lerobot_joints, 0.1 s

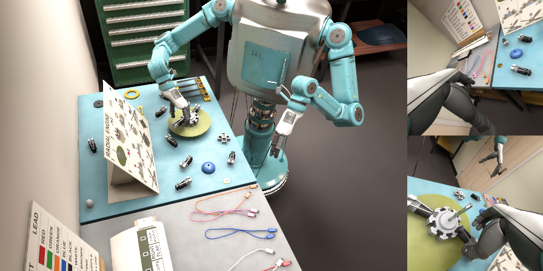R joints 42 47 -35 102 80 -72 -47, 484 -219 86, 12 -1 -99, 22 97 2, 51, tips 15 13 124, 21 80 125, 5 80 125. L joints 33 30 -27 131 22 -105 41, 454 195 135, 0 0 -100, -100 0 0, 96, tips 15 12 123, 21 -106 124, 4 -106 125. Torso joints 311. Base. Camera 1258 310 962, -61 -33 -72, -49 87 2
{"right_j1.pos": 42.4, "right_j2.pos": 47.2, "right_j3.pos": -34.8, "right_j4.pos": 101.6, "right_j5.pos": 80.2, "right_j6.pos": -72.3, "right_j7.pos": -47.3, "right_grip.pos": 54, "right_thumb_x.pos": 14.8, "right_thumb_y.pos": 13.5, "right_thumb_z.pos": 124.2, "right_index_x.pos": 21.3, "right_index_y.pos": 79.9, "right_index_z.pos": 125.2, "right_middle_x.pos": 4.6, "right_middle_y.pos": 79.9, "right_middle_z.pos": 125.1, "left_j1.pos": 33.5, "left_j2.pos": 30.4, "left_j3.pos": -27.1, "left_j4.pos": 130.9, "left_j5.pos": 21.9, "left_j6.pos": -105.2, "left_j7.pos": 40.7, "left_grip.pos": 100, "left_thumb_x.pos": 15.2, "left_thumb_y.pos": 12.0, "left_thumb_z.pos": 123.1, "left_index_x.pos": 21.2, "left_index_y.pos": -105.7, "left_index_z.pos": 124.2, "left_middle_x.pos": 4.1, "left_middle_y.pos": -106.2, "left_middle_z.pos": 125.3, "t1.pos": 311.3, "forward.pos": 0.0, "left.pos": 0.0, "turn_left.pos": 0.0}

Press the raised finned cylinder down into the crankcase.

{"right_j1.pos": 44.3, "right_j2.pos": 46.4, "right_j3.pos": -34.8, "right_j4.pos": 101.8, "right_j5.pos": 81.9, "right_j6.pos": -75.0, "right_j7.pos": -43.9, "right_grip.pos": 53, "right_thumb_x.pos": 14.8, "right_thumb_y.pos": 13.5, "right_thumb_z.pos": 124.3, "right_index_x.pos": 21.2, "right_index_y.pos": 79.7, "right_index_z.pos": 125.1, "right_middle_x.pos": 4.6, "right_middle_y.pos": 80.0, "right_middle_z.pos": 125.0, "left_j1.pos": 33.5, "left_j2.pos": 30.4, "left_j3.pos": -27.1, "left_j4.pos": 130.9, "left_j5.pos": 21.9, "left_j6.pos": -105.2, "left_j7.pos": 40.7, "left_grip.pos": 100, "left_thumb_x.pos": 15.2, "left_thumb_y.pos": 12.0, "left_thumb_z.pos": 123.1, "left_index_x.pos": 21.2, "left_index_y.pos": -105.7, "left_index_z.pos": 124.2, "left_middle_x.pos": 4.1, "left_middle_y.pos": -106.2, "left_middle_z.pos": 125.3, "t1.pos": 311.2, "forward.pos": 0.0, "left.pos": 0.0, "turn_left.pos": 0.0}
